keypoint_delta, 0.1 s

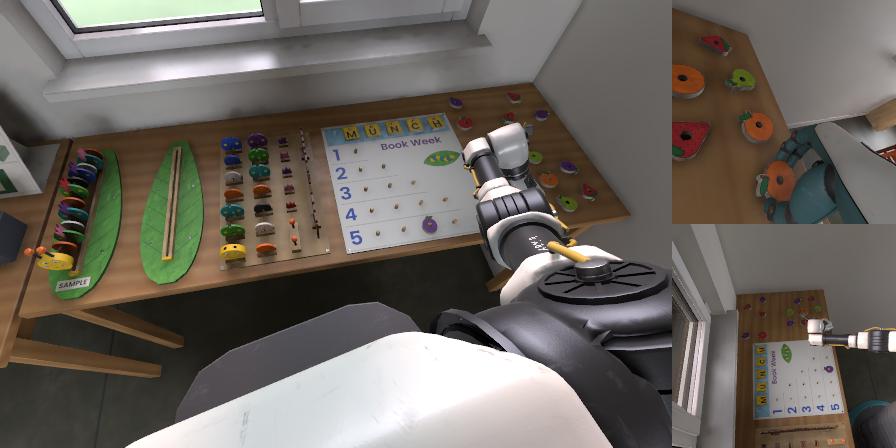R 479 718 449, 0 100 0, 79 0 -62, 43, tips 15 17 124, 24 75 125, 6 76 125, -10 40 61, -21 40 56. Base. Camera 1497, 0 87 49, 100 0 0

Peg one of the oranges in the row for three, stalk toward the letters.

R483478502513499491492499512t501515497i499491498m500491498r500500498l500500499 B500500500
